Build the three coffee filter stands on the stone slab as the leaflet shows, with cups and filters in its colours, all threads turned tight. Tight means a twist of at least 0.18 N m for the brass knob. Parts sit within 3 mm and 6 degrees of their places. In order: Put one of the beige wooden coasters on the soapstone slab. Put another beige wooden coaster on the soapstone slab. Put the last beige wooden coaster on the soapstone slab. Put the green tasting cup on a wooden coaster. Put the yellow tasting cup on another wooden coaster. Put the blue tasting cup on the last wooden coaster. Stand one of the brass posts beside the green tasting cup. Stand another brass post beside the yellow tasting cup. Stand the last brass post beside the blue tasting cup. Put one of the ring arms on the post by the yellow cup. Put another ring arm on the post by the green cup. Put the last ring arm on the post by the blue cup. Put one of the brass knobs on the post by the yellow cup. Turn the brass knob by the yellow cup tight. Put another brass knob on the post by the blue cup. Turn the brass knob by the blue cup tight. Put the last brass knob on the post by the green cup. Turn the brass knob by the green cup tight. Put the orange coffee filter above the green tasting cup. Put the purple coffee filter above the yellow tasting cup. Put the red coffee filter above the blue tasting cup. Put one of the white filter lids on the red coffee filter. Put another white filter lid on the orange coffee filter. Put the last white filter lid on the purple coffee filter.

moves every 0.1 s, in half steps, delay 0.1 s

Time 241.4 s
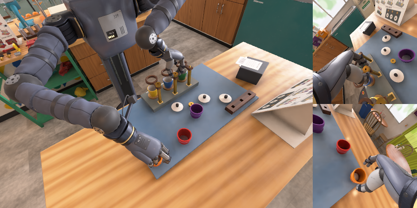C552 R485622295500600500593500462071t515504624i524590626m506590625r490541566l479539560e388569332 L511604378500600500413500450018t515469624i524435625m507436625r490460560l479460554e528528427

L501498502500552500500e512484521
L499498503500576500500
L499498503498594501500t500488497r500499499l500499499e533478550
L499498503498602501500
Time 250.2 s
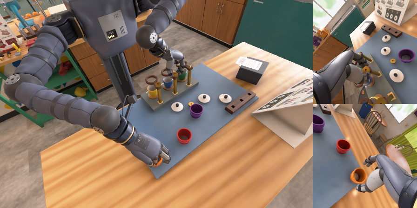C552 R485622295500600500593500462071t515504624i524590626m506590625r490541566l479539560e388569332 L511604378500600500414500450019t515470624i523436625m506435625r490459565l478461559e529529427

Li500505499r500500497l501499498
L498498501t501493498i500503500m500506498l501500498
Lr500500497l500500498
Li499503499r500500497l500500498
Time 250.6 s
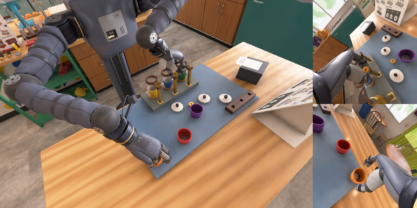C552 R485622295500600500593500462071t515504624i524590626m506590625r490541566l479539560e388569332 L511604378500600500414500450018t515469624i524437625m506436625r490459561l479460555e529529427

L500498500t500492498l500500498
hold
Lr500499498l500499498
L500498500500518500500
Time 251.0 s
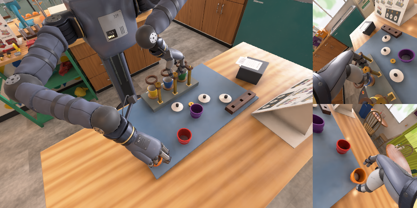C552 R485622295500600500593500462071t515504624i524590626m506590625r490541566l479539560e388569332 L511604378500600500413500450018t516470624i523437625m506436625r490460558l479460553e529529427

L498500501500544500500
L499500503500570500500r499499499l500499499e517480530
L499500503500590500500
L499498503500600500500
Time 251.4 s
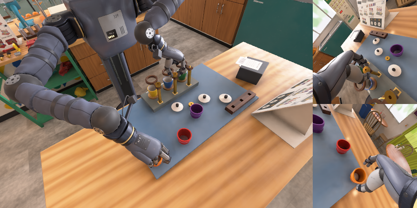C552 R485622295500600500593500463071t515504624i524590626m506590625r490541566l479539560e388569332 L511604378500600500401500487018t516470624i523437625m506436625r490458556l478459551e532527431

L499498503500602500500t499489497i500504499r500499499e547490568
L501500502498602501500t498488497m500506498
L501500502498600501500t498487496e552506585
L502500503500600500500i499505498m500507497
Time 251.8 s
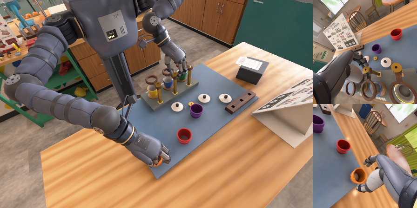C552 R485622295500600500593500463071t515504624i524590626m506590625r490541566l479539560e388569332 L510604378500600500420500560017t516469624i524437625m506436625r490457556l478458551e541526445

L501498502500602500500
L501500502499594503500e538524580
L503500501499584503500e520506560
L503498501500576500500
